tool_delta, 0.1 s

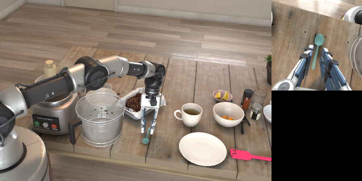R 81 933 1084, -7 94 -34, -98 0 19, 27. Camera 1731, 2 56 83, 100 -3 0

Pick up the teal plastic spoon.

R498500505
